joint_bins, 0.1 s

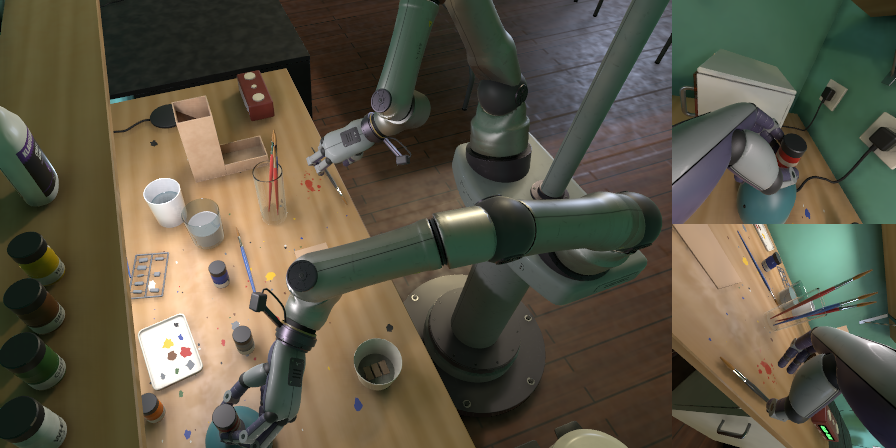R joints -20 27 125 81 -50 -92, 443 -223 872, 5 -46 -89, 100 1 5, 50, tips 16 18 137, 26 85 138, 5 85 138, -11 30 88. L joints -5 60 49 91 -52 -23, 802 290 926, 82 0 -57, 1 -100 0, 26, tips 17 -29 137, 24 -70 137, 6 -72 138, -11 -28 70. Camera 727 551 1690, -22 -58 -79, -94 35 0

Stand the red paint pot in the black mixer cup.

128 128 128 128 128 128 120 128 128 128 128 128 128 128 128 128 128 128 128 128 129 128 126 128 130 24 128 128 128 128 128 128 128 128 128 128 128 128
